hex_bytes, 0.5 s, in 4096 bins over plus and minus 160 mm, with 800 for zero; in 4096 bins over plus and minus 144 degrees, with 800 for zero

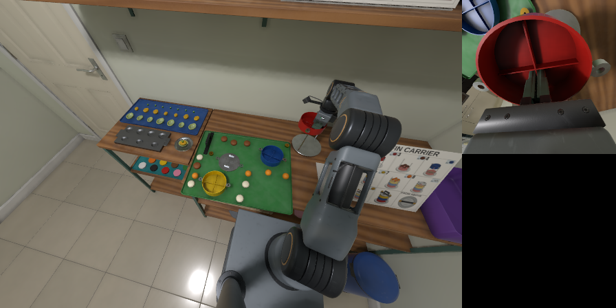R 416 535 533, 1 100 1, 60 -1 80, 1. Base. Head 14 55. Camera 744, 0 82 57, 100 0 0

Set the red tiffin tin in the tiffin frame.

7D5A889008027FF8E2FFF800800800800800
